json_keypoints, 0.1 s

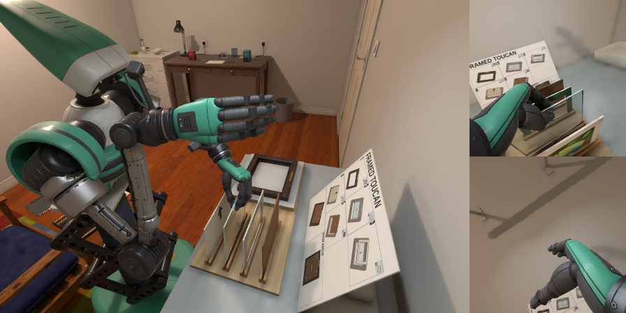R 508 -250 1288, 83 54 -12, 55 -76 35, 96, tips 15 -12 123, 21 106 124, 4 106 125, -13 107 122, -28 104 102. L 469 -175 956, -6 -46 -89, -88 44 -16, 0, tips 16 -42 123, 21 -55 126, 5 -52 124, -12 -49 122, -28 -50 110. Base. Camera 492 -681 1463, -3 83 -56, 100 0 -4
{"right": {"points": [407.9, -314.9, 1302.6, 476.0, -205.7, 1267.9, 539.5, -294.1, 1308.2], "thumb": [14.9, -12.0, 123.1], "index": [21.1, 105.7, 124.2], "middle": [4.0, 106.3, 125.3], "ring": [-12.5, 106.7, 121.6], "little": [-28.1, 104.4, 102.2]}, "left": {"points": [477.2, -120.2, 1062.3, 460.6, -170.6, 954.2, 478.3, -179.3, 957.4], "thumb": [16.4, -42.0, 123.4], "index": [21.2, -54.6, 125.8], "middle": [5.2, -52.1, 124.2], "ring": [-12.3, -48.6, 121.7], "little": [-27.8, -50.1, 109.5]}, "base": [0.0, 0.0, 0.000]}

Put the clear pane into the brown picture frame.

{"right": {"points": [407.6, -314.9, 1302.7, 475.8, -205.8, 1268.0, 539.2, -294.1, 1308.4]}, "left": {"points": [476.8, -120.5, 1092.5, 460.0, -170.7, 984.4, 477.7, -179.5, 987.6], "thumb": [20.7, -77.5, 102.0], "index": [19.1, -29.4, 113.7], "middle": [5.1, -42.9, 119.1], "ring": [-11.3, -42.9, 118.9], "little": [-27.8, -50.0, 109.5]}}
